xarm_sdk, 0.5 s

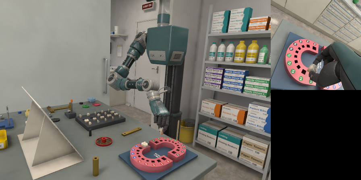R 266 238 106, 0 1 -100, 26 96 1, 7, tips 15 33 124, 16 64 125, 7 45 63, -10 43 56, -22 42 51. Base. Camera 868 760 459, -62 -76 -21, -78 62 4
arm.set_servo_cartesian([266.2, 237.6, 106.1, 179.4, -0.4, 164.8])
arm.set_gripper_position(61)
arm.move_thumb(15.3, 32.6, 123.6)
arm.move_index(16.0, 64.0, 124.7)
arm.move_middle(6.6, 44.9, 62.7)
arm.move_ring(-10.4, 43.1, 55.7)
arm.move_little(-21.8, 41.7, 51.1)
base.move(0.0, 0.0, 0.0)

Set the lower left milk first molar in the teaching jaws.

arm.set_servo_cartesian([266.4, 239.5, 97.4, 179.6, 0.0, 164.7])
arm.set_gripper_position(0)
arm.move_thumb(16.2, 38.4, 122.6)
arm.move_index(16.5, 57.9, 123.2)
arm.move_middle(6.7, 45.0, 62.6)
arm.move_ring(-10.2, 42.6, 55.9)
arm.move_little(-21.1, 40.9, 51.7)
base.move(-0.1, 0.0, 0.0)
